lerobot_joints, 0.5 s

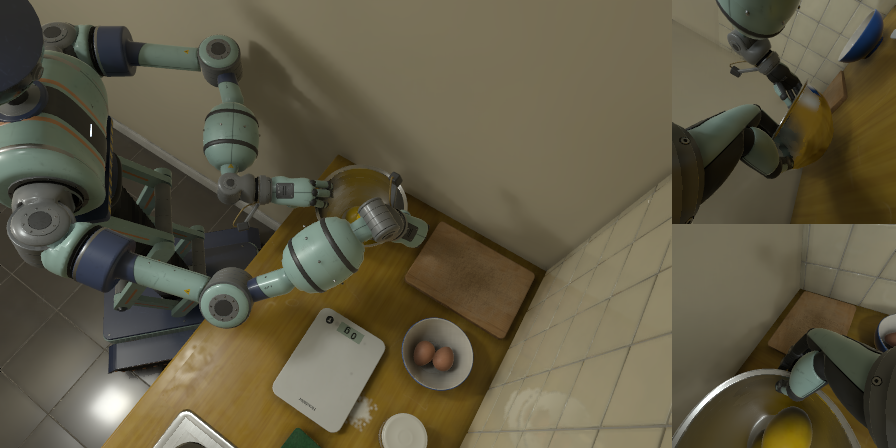R joints 71 29 -42 60 57 -80 63, 743 -243 116, -1 60 -80, 80 -47 -36, 6, tips 14 37 124, 21 59 125, 4 58 125, -12 54 122. L joints 86 -4 -100 94 9 -92 74, 579 -154 109, 66 21 -72, -73 41 -55, 0, tips 15 -35 124, 25 -47 124, 4 -52 124, -12 -58 122. Torso joints 412. Camera 506 -653 1026, 9 42 -90, 98 -19 0
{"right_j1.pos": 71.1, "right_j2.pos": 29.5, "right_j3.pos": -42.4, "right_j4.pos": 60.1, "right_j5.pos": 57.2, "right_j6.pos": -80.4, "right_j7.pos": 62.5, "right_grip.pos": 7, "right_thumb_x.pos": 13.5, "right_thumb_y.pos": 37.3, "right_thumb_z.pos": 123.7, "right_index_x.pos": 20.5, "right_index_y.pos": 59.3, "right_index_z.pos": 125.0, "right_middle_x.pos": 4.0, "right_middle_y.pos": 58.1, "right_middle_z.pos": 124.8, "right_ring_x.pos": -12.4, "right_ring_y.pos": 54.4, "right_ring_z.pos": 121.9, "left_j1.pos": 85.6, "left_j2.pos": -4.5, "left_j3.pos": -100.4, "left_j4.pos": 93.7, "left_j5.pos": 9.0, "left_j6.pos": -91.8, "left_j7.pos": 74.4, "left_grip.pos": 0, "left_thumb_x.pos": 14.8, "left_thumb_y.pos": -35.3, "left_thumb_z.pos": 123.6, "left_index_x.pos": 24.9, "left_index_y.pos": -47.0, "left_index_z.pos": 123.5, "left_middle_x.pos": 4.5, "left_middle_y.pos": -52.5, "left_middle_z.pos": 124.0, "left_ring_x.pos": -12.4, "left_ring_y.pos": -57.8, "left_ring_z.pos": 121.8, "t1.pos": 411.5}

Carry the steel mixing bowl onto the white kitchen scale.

{"right_j1.pos": 63.8, "right_j2.pos": 43.5, "right_j3.pos": -38.5, "right_j4.pos": 77.1, "right_j5.pos": 56.2, "right_j6.pos": -84.3, "right_j7.pos": 77.2, "right_grip.pos": 0, "right_thumb_x.pos": 18.7, "right_thumb_y.pos": 60.6, "right_thumb_z.pos": 113.6, "right_index_x.pos": 19.9, "right_index_y.pos": 43.0, "right_index_z.pos": 118.2, "right_middle_x.pos": 4.0, "right_middle_y.pos": 51.1, "right_middle_z.pos": 121.9, "right_ring_x.pos": -12.4, "right_ring_y.pos": 54.3, "right_ring_z.pos": 121.9, "left_j1.pos": 79.3, "left_j2.pos": -4.3, "left_j3.pos": -93.7, "left_j4.pos": 95.4, "left_j5.pos": 2.0, "left_j6.pos": -81.2, "left_j7.pos": 64.0, "left_grip.pos": 0, "left_thumb_x.pos": 18.3, "left_thumb_y.pos": -63.2, "left_thumb_z.pos": 111.8, "left_index_x.pos": 20.2, "left_index_y.pos": -39.7, "left_index_z.pos": 119.7, "left_middle_x.pos": 4.9, "left_middle_y.pos": -45.4, "left_middle_z.pos": 120.1, "left_ring_x.pos": -12.0, "left_ring_y.pos": -50.7, "left_ring_z.pos": 119.1, "t1.pos": 410.7}
